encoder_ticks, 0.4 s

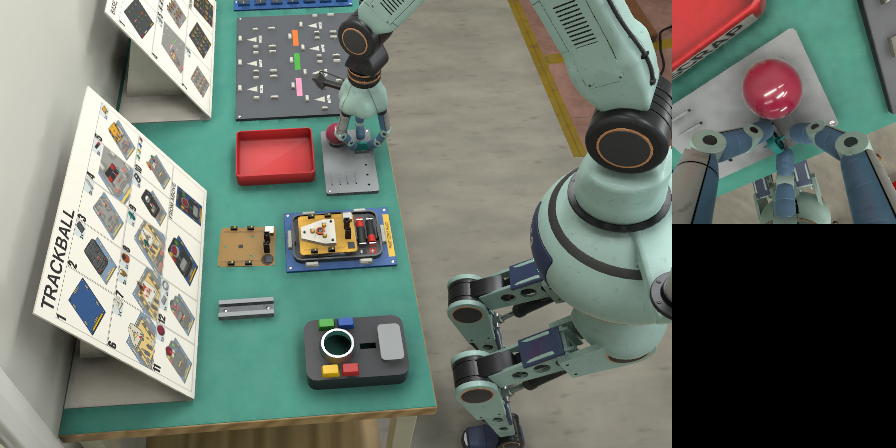R joints 24 22 115 8 33 112, 375 -174 30, 0 0 -100, -79 -61 0, 20, tips 0 -20 147, 13 7 145, -16 11 147. Torso joints 189. Base. Camera 385 809 972, 3 -63 -78, -100 -5 1
2315,2300,3359,2137,2429,3328,20,0,-20,147,13,7,145,-16,11,147,189,0,0,2048

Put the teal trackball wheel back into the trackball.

2314,2258,3355,2129,2473,3340,6,0,-15,145,12,6,145,-12,5,144,189,0,0,2048
